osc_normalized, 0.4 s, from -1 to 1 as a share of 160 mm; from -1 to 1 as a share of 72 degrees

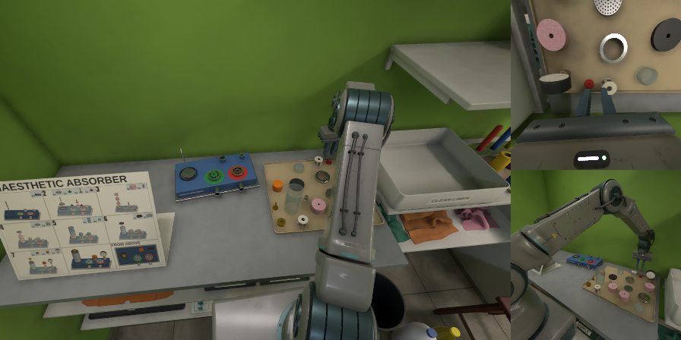R 652 -257 74, 0 1 -100, -4 100 1, 19. Base. Camera 3 138 723, 67 -10 -73, -15 -99 0

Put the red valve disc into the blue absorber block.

[0.006, -0.074, -0.065, 0.000, 0.000, 0.000, 0.66, 0.000, 0.000, 0.000]
